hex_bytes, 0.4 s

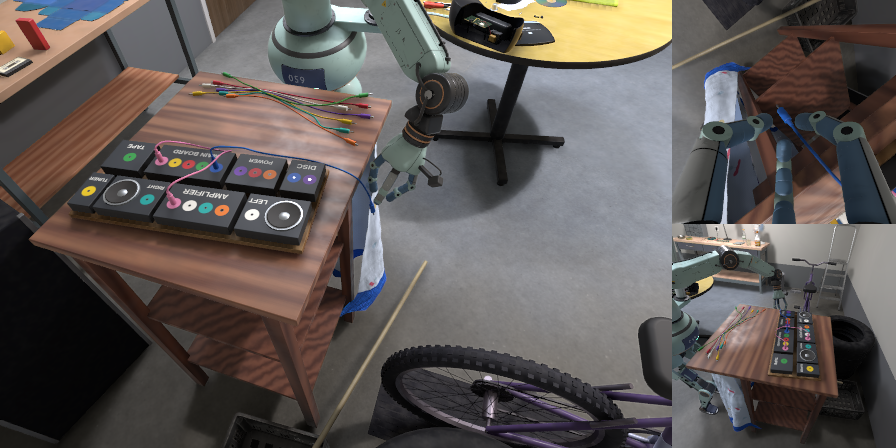R 71 648 613, -41 90 -13, -90 -42 -9, 29, tips 0 -23 147, 20 11 146, -19 11 147. Base. Camera 1478, -4 77 63, 100 5 0

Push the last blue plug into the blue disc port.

80A806913815760957EE18008467E47A27D37E88447DB7E4800800800
